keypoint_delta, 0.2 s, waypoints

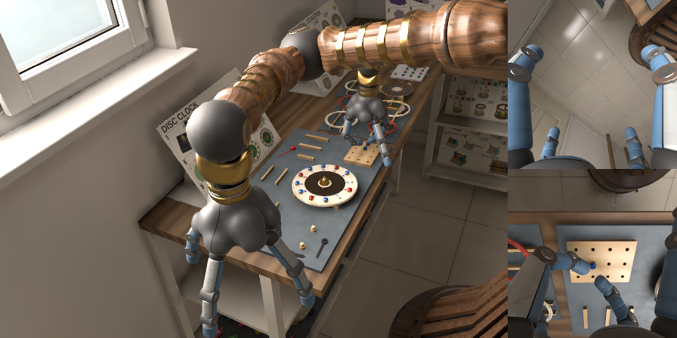R 269 819 1203, -1 100 -1, -97 -1 -25, 18, tips 0 -19 163, 146 0 158, 0 19 163, -146 0 158. L -78 575 489, 0 100 0, 48 0 88, 195, tips 0 110 179, 110 0 179, 0 -110 179, -110 0 179. Camera 867, -7 59 80, 99 11 0

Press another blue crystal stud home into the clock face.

R499503499506500503497500501t500500500i499500500m500500500 L499501500499500499499500499
